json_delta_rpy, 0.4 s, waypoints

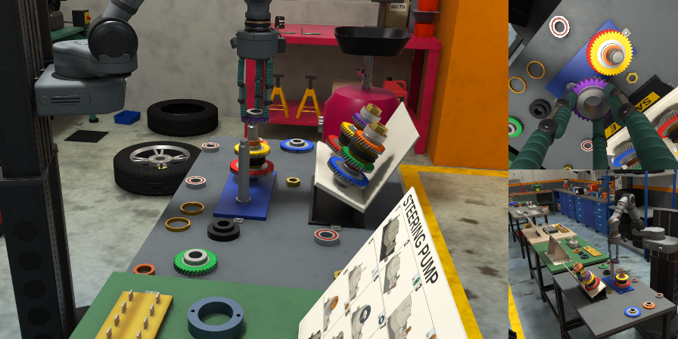R 485 -97 196, 0 0 -100, 35 94 0, 49. Base. Camera 216 -1430 583, 18 91 -38, 98 -19 2

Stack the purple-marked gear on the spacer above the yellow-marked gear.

{"arm": {"position": {"x": 7.7, "y": 76.0, "z": 1.9}, "rotation": {"roll": 0.3, "pitch": 0.0, "yaw": 0.0}, "grip": 0.31}, "base": {"forward": 0.0, "left": -0.2, "turn_left": 0.0}}
